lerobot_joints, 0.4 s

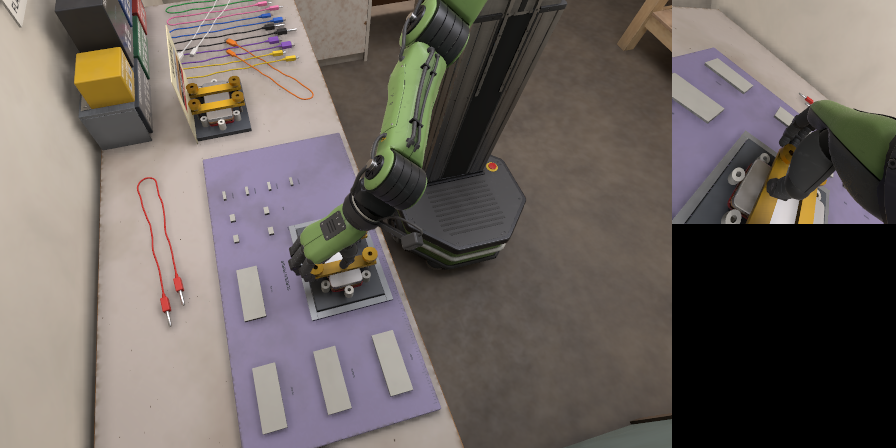R joints 33 42 46 -70 65, 499 -650 75, -1 -2 -100, 7 -100 2, 49, tips 15 16 124, 21 78 125, 5 83 126, -13 79 121. Torso joints 804. Base. Camera 789 -712 728, -49 13 -86, 25 97 1
{"j1.pos": 33.3, "j2.pos": 42.0, "j3.pos": 46.5, "j4.pos": -70.0, "j5.pos": 64.8, "grip.pos": 51, "thumb_x.pos": 14.6, "thumb_y.pos": 16.3, "thumb_z.pos": 124.3, "index_x.pos": 20.8, "index_y.pos": 77.5, "index_z.pos": 125.2, "middle_x.pos": 4.7, "middle_y.pos": 83.4, "middle_z.pos": 126.3, "ring_x.pos": -12.5, "ring_y.pos": 78.8, "ring_z.pos": 121.3, "t1.pos": 803.8, "forward.pos": 0.0, "left.pos": 0.0, "turn_left.pos": 0.0}

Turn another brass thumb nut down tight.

{"j1.pos": 36.7, "j2.pos": 43.0, "j3.pos": 39.0, "j4.pos": -65.8, "j5.pos": 62.2, "grip.pos": 47, "thumb_x.pos": 15.1, "thumb_y.pos": 16.3, "thumb_z.pos": 124.4, "index_x.pos": 20.6, "index_y.pos": 77.1, "index_z.pos": 125.7, "middle_x.pos": 3.8, "middle_y.pos": 76.8, "middle_z.pos": 125.5, "ring_x.pos": -12.5, "ring_y.pos": 76.8, "ring_z.pos": 121.3, "t1.pos": 803.9, "forward.pos": 0.0, "left.pos": 0.0, "turn_left.pos": 0.0}
